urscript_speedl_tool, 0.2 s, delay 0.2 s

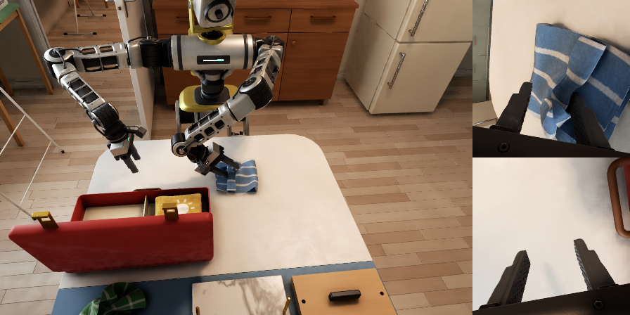R -322 771 780, 24 97 2, 11 0 -99, 53. L 8 795 780, 78 62 8, -61 79 -6, 45. Base. Camera 841, 2 68 73, 100 -3 0

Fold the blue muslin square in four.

speedl(in_tool([0.000, 0.000, 0.000, 0.00, 0.00, 0.00]), a=5) # right
rq_move(132) # right
speedl(in_tool([0.002, 0.020, -0.028, -0.09, 0.00, 0.01]), a=5) # left
rq_move(151) # left
set_base([0.000, 0.000, 0.00])
